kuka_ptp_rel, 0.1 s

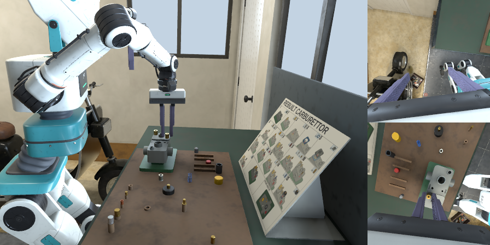R joints 131 22 -129 100 -54 67 154, 447 -119 119, 0 0 -100, -99 12 0, 20. L joints 169 66 -136 97 -59 115 -153, 336 414 318, 0 0 -100, 0 -100 0, 128. Torso joints 298. Base. Camera 293 -1062 455, 21 93 -29, 98 -22 2

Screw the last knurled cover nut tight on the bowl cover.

R: PTP_REL {A1 -0.08, A2 0.26, A3 0.43, A4 0.00, A5 -0.18, A6 0.47, A7 -1.76}
